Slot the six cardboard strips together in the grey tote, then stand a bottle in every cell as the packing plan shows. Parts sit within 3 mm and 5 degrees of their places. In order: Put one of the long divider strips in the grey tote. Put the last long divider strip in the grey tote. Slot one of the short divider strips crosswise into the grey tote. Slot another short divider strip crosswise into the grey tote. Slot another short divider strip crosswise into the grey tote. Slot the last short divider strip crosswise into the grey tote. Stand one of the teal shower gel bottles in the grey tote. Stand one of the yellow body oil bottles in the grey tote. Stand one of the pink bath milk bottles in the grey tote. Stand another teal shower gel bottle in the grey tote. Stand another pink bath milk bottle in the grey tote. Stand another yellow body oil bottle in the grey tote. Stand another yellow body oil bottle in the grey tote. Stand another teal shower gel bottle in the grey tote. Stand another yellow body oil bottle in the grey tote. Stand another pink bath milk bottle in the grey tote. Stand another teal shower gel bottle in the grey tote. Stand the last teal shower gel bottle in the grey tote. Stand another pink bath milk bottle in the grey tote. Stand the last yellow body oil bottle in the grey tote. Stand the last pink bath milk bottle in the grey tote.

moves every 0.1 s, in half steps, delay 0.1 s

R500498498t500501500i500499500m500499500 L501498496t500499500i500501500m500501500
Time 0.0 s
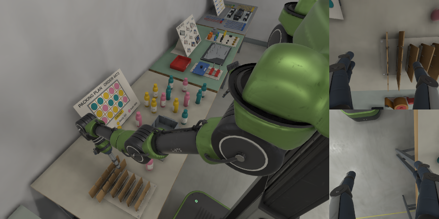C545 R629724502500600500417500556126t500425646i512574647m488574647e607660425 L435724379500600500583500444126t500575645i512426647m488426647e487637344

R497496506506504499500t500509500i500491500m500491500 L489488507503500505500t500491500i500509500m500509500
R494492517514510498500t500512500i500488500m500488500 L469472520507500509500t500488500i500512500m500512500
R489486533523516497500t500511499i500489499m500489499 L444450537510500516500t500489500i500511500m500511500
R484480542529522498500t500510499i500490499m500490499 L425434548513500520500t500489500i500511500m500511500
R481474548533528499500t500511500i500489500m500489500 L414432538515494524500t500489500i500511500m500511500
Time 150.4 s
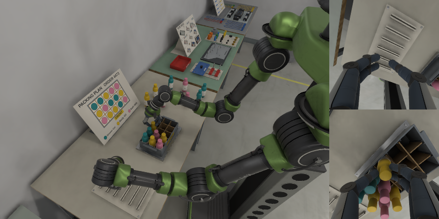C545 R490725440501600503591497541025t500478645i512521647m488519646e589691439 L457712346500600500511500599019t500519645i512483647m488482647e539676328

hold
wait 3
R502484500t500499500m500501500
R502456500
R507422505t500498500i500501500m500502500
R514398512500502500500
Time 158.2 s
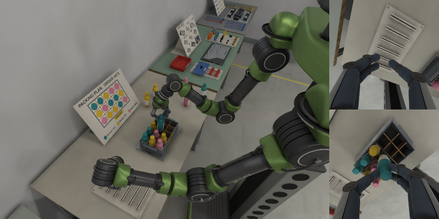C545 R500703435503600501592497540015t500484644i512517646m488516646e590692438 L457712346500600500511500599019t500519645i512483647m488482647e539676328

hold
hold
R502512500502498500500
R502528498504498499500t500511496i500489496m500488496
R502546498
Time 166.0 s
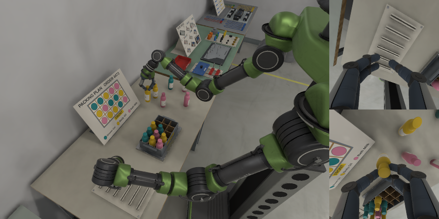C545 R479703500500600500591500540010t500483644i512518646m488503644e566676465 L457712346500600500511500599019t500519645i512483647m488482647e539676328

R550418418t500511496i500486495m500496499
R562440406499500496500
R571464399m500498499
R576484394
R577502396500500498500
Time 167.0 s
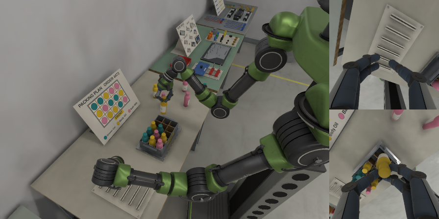C545 R507694459501600501591499540009t500484643i512518646m488502644e586690446 L457712346500600500511500599019t500519645i512483647m488482647e539676328

R545544393
R520536386500500500500
R497526391
R483516407
R483508435
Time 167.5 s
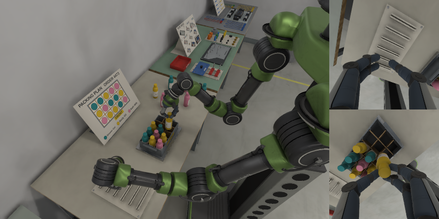C545 R513702436503600501591497540009t500484643i512518646m488502644e600694438 L457712346500600500511500599019t500519645i512483647m488482647e539676328

hold
R498500488
hold
hold
hold
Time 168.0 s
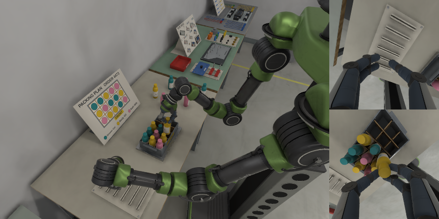C545 R511703429502600501592497540009t500484643i512518646m488502644e599694436 L457712346500600500511500599019t500519645i512483647m488482647e539676328

R505512497504500499500
R505528493506500499500i500484494m500499501
R507544493
R505554497
R504570499
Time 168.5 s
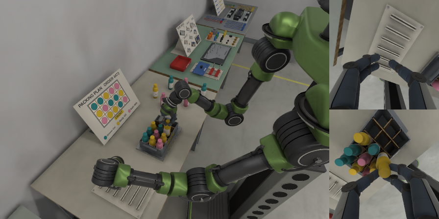C545 R512709428503600504591496540009t500484643i512518646m488502645e601694436 L457712346500600500511500599019t500519645i512483647m488482647e539676328

R502584500
R502578500i500483493m500499499
R502560500
R502532500
hold
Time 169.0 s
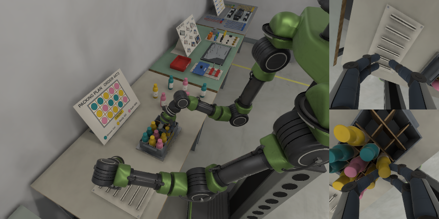C545 R512724428503600504591495540009t500484643i512518646m488502645e608695436 L457712346500600500511500599019t500519645i512483647m488482647e539676328

hold
hold
R502500500502498500500t500505498i500491497
Rt500500501i500499500m500499500
Rt500498500i500501500m500502500
R502500500500500500500t500497500i500502500m500503500
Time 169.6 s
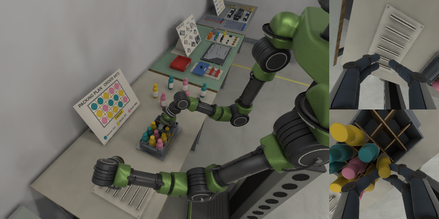C545 R512725428503600504591496541010t500483644i512519646m488502645e609695436 L457712346500600500511500599019t500519645i512483647m488482647e539676328

Rt500497499i500503499m500505500
Rt500494500i500506500m500513501
Rt500495501m500521501
Rt500497502i500503501m500516502
Ri500499500
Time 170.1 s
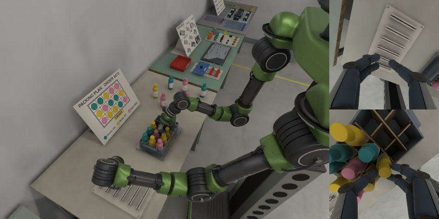C545 R512725428503600504591495541025t500477644i512525646m488514645e609695436 L457712346500600500511500599019t500519645i512483647m488482647e539676328

Ri500498500
hold
hold
R502484500t500499500m500501500
R502454500
R501422508t500498500i500501500m500502500
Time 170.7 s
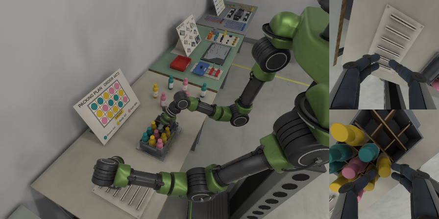C545 R512724428503600504591495541031t500476645i512524646m488523647e609695436 L457712346500600500511500599019t500519645i512483647m488482647e539676328

R501398520
R497410550
R494446586498500500500
R491486618
R491508634498500502500
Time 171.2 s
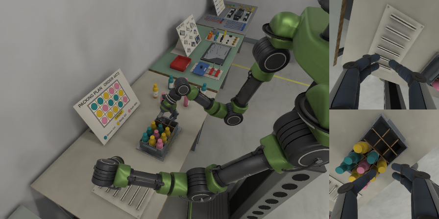C545 R511708438503600504591496541034t500474646i512524646m488525647e601694437 L457712346500600500511500599019t500519645i512483647m488482647e539676328

R489514638498500502500
R489514636
R489514636
R489512636500500502500
R491514636
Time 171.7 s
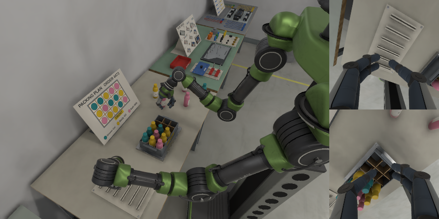C545 R508711467502600502591497541034t500474646i512524646m488525647e596693443 L457712346500600500511500599019t500519645i512483647m488482647e539676328

R491514636500500502500
R491514636500500502500
R489514636498500502500
R491512624
R491510604500500502500
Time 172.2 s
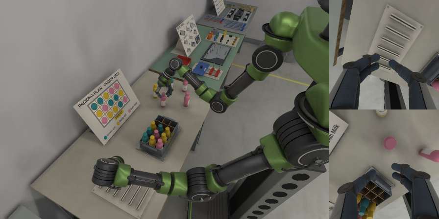C545 R506714497501600500591499541034t500474646i512524646m488525647e588689455 L457712346500600500511500599019t500519645i512483647m488482647e539676328

R496506572
R499502538
hold
hold
hold
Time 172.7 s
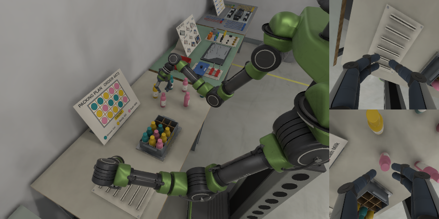C545 R504715510500600500591500541034t500474646i512524646m488525647e583686463 L457712346500600500511500599019t500519645i512483647m488482647e539676328

hold
hold
R500500498
hold
hold
R503498496
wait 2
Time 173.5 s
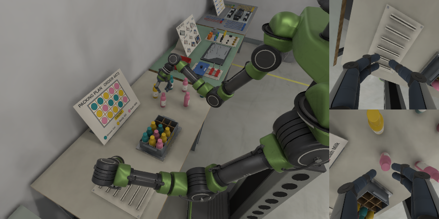C545 R504715509500600500591500541034t500474646i512524646m488525647e583686463 L457712346500600500511500599019t500519645i512483647m488482647e539676328

R504518499t500501500m500499500
R504538501t500504499i500497499m500497499
R504554499t500503500i500498500m500497500
R504550499t500505499i500497500m500496499
R504534499t500500501i500499500m500499500
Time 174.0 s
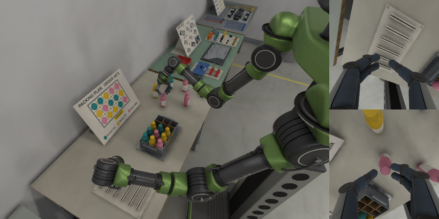C545 R505722509500600500591500541028t500477645i512523646m488523646e584686462 L457712346500600500511500599019t500519645i512483647m488482647e539676328

Rt500504499i500497500m500497500
Rt500499501i500500501m500501501
Rt500503500i500497500m500497500
Rt500504500i500496500m500495500
Rt500505500i500495500
Rt500505500i500495500m500495500
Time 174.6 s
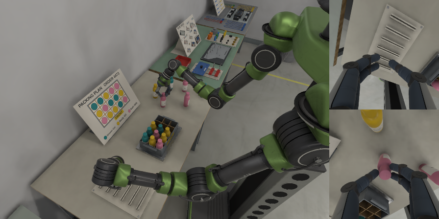C545 R505725509500600500591500541021t500481645i512519646m488519646e585687461 L457712346500600500511500599019t500519645i512483647m488482647e539676328

Rt500499500i500501500m500495500
Rt500503499i500497499m500499499
Rt500509497i500493498m500495498
Rt500512495i500491497m500493497
R500494498t500511496i500491497
R501470494m500492497
R500440486
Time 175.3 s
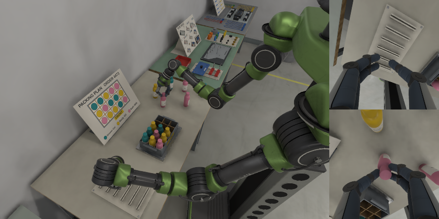C545 R505725509500600500591500541015t500484645i512518647m488516646e585687461 L457712346500600500511500599019t500519645i512483647m488482647e539676328

R497410463i500490497
R495398439
R492402412t500512495i500489496m500491496
R493418394500500498500t500513495i500488496m500489497
R495444380t500514494i500487495m500489496
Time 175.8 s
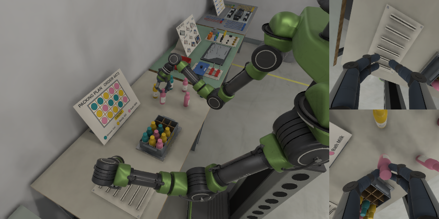C545 R504709500500600501591500541015t500484645i512518647m488515646e584687459 L457712346500600500511500599019t500519645i512483647m488482647e539676328

R496466372
R499484367498500498500
R497494364
R489502365500500498500
R478508372500500498500
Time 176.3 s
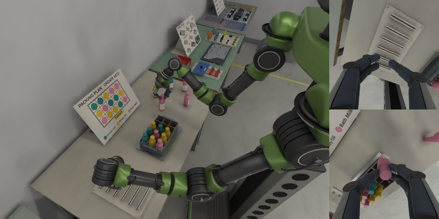C545 R502701473501600501591498541015t500484645i512517647m488515646e585690449 L457712346500600500511500599019t500519645i512483647m488482647e539676328

R467510392
R465510416
R474506452
R489502478
hold
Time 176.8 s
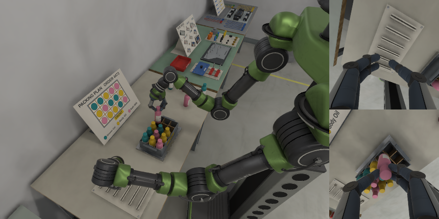C545 R496703451503600501591497541015t500484645i512517647m488515646e584690442 L457712346500600500511500599019t500519645i512483647m488482647e539676328

hold
hold
hold
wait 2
R504498503
hold
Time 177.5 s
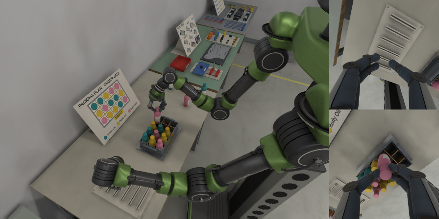C545 R495703450502600501591497541015t500484645i512517647m488515646e584690442 L457712346500600500511500599019t500519645i512483647m488482647e539676328

hold
hold
hold
R498512498502500500500
R497528495
R497544495
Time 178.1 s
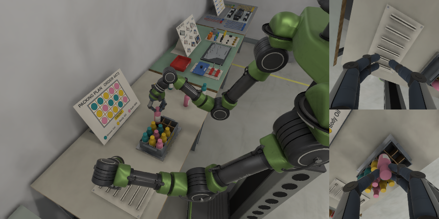C545 R495704451502600501591497541015t500484645i512517647m488515646e584690442 L457712346500600500511500599019t500519645i512483647m488482647e539676328

R500556498502500500500
R502572498t500513495
R502584498
R502576500
R502556500
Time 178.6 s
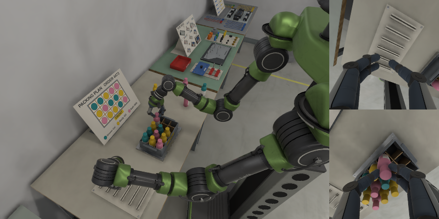C545 R495717450503600502591496541015t500484645i512517647m488515646e589691441 L457712346500600500511500599019t500519645i512483647m488482647e539676328

R502530500
hold
hold
R504502501
hold
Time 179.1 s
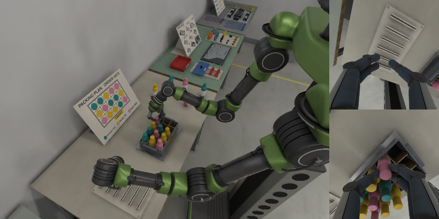C545 R495724450502600502591497541015t500484645i512517646m488515646e591692441 L457712346500600500511500599019t500519645i512483647m488482647e539676328

Rt500510497i500490497m500492497
Rt500503499i500497499m500497499
Rt500499500i500501500m500501500
Rt500498500i500502500m500502500
Rt500497500i500503500m500503500
Rt500496500i500504500m500504500
Rt500494500i500505500m500506500
Ri500503500
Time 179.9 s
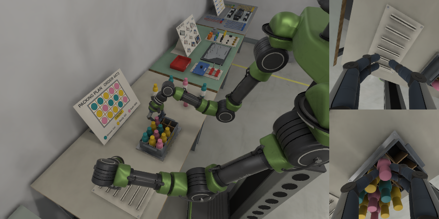C545 R495725450503600502591497541024t500479645i512522647m488519646e592692441 L457712346500600500511500599019t500519645i512483647m488482647e539676328

Ri500501500
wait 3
R502494500t500499500m500501500
R502470500
R502440500t500499500i500501500m500501500
R503408510
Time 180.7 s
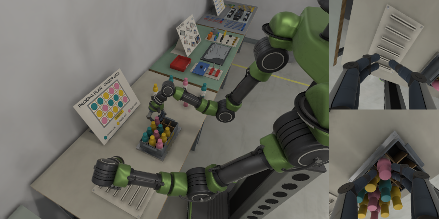C545 R495724450503600502591497541032t500475645i512524647m488524646e591692441 L457712346500600500511500599019t500519645i512483647m488482647e539676328

R509398525m500501500
R516422561
R525460594
R529492621498500500500
R530504629
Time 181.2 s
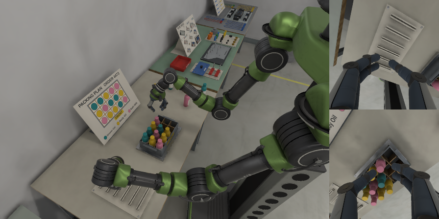C545 R497707459502600502591497541033t500474645i512525647m488525646e586690444 L457712346500600500511500599019t500519645i512483647m488482647e539676328

R532508632
R532510630
R532508630
R530508628
R530508628500500502500
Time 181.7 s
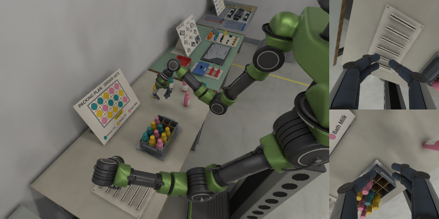C545 R503709487502600501591498541033t500474645i512525647m488525646e586689453 L457712346500600500511500599019t500519645i512483647m488482647e539676328

R530508629
R532510630
R530508629
R530508629
R530506628
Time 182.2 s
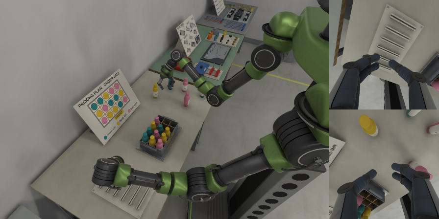C545 R510711515501600500591499541033t500474645i512525647m488525646e584685466 L457712346500600500511500599019t500519645i512483647m488482647e539676328

R532508628500500502500
R532508628
R530510628
R529510623
R525510607
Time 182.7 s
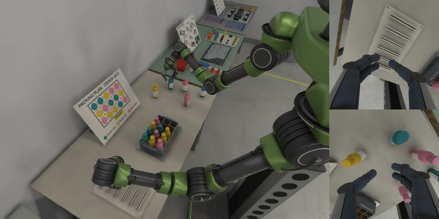C545 R516713544500600500591500541033t500474645i512525647m488525646e581676482 L457712346500600500511500599019t500519645i512483647m488482647e539676328

R522508584
R515502551
hold
hold
hold
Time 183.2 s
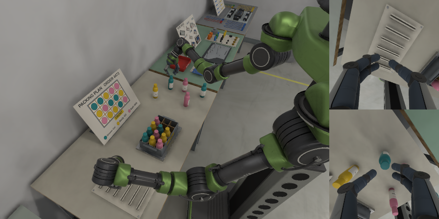C545 R520715561500600500591500541033t500474645i512525647m488525646e580667494 L457712346500600500511500599019t500519645i512483647m488482647e539676328

hold
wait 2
R501498496
hold
hold
R500516498t500502500i500498500m500499500
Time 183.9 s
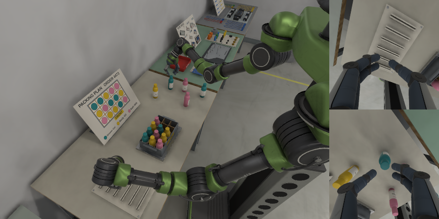C545 R520715560500600500591500541033t500474645i512525647m488525646e580668493 L457712346500600500511500599019t500519645i512483647m488482647e539676328

R500536502500500502500t500505499i500495499m500496499
R500552502t500501500i500498500m500499500
R500550502t500506498i500494498m500495499
R502534498t500501500i500499500m500499500
R503514496500500500500t500506499i500495499m500496499
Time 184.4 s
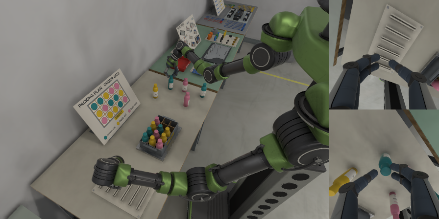C545 R519723561500600500591500541027t500478644i512521646m488522646e580667494 L457712346500600500511500599019t500519645i512483647m488482647e539676328

Rt500497502i500503501m500501501
Rt500501501i500498501m500498501
Rt500502501i500497501m500497501
Rt500504500m500496500
Rt500504500i500495500m500495500
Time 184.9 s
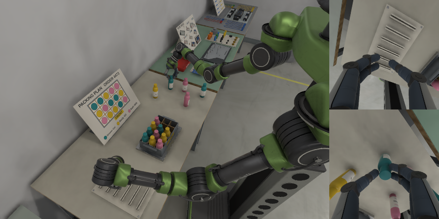C545 R519725561500600500591500541021t500481645i512519647m488520647e580667494 L457712346500600500511500599019t500519645i512483647m488482647e539676328

Rt500499500i500499500m500495500
Rt500499500i500500499m500498500
Rt500506498i500494498m500497499
Rt500513495i500491497m500494497
R501494496
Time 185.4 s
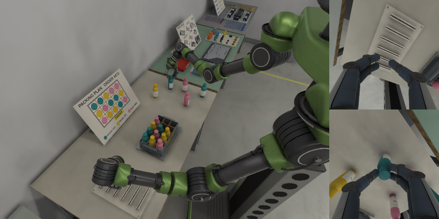C545 R519725561500600500591500541017t500482645i512516647m488516647e580667494 L457712346500600500511500599019t500519645i512483647m488482647e539676328

R501472492i500491497m500493497
R501446480t500509497
R499430449
R496430417t500510497i500490497
R494446388t500512496i500489496m500491497
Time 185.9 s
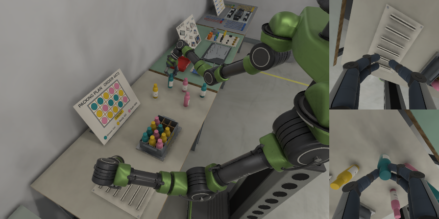C545 R519717556499600500591501541016t500483645i512517647m488516646e581670491 L457712346500600500511500599019t500519645i512483647m488482647e539676328

R495460376500500498500t500513495i500488496m500490496
R496474370t500514494i500487495m500489496
R496480370
R496482368t500513495
R498482368
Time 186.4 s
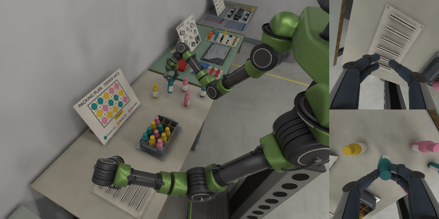C545 R517710530500600501591500541015t500484644i512517647m488516646e584681475 L457712346500600500511500599019t500519645i512483647m488482647e539676328

R498482368
R498482370500500498500
R496482370
R496482370
R496484370
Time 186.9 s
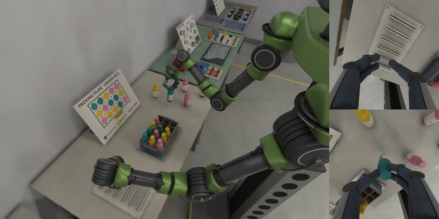C545 R516706502501600501591499541015t500484644i512516647m488516646e590689459 L457712346500600500511500599019t500519645i512483647m488482647e539676328

R498484370
R498484370
R498482370
R494484372498500498500
R488486373
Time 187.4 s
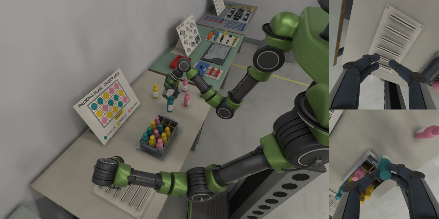C545 R515703474501600501591498541015t500484644i512516647m488516646e595692447 L457712346500600500511500599019t500519645i512483647m488482647e539676328

R475492375
R462498384
R457504401
R460506426
R474504456
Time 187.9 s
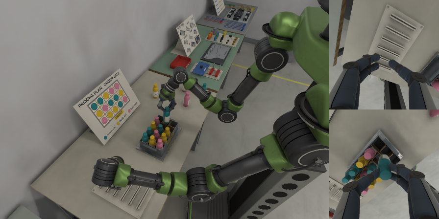C545 R508702449503600501591497541015t500484644i512516647m488516646e595693441 L457712346500600500511500599019t500519645i512483647m488482647e539676328

hold
hold
hold
hold
hold
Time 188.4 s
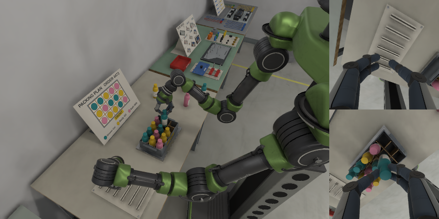C545 R506703445502600501591498541015t500484644i512516647m488516646e593692440 L457712346500600500511500599019t500519645i512483647m488482647e539676328

hold
R504500503
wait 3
R502498500
hold
R500506500502500500500
R498520500
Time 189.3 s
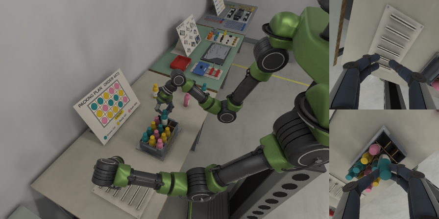C545 R506703445502600501591498541015t500484644i512516647m488516646e593693440 L457712346500600500511500599019t500519645i512483647m488482647e539676328

R498536500504500503500
R500548500
R502562500
R502580500
R502582500
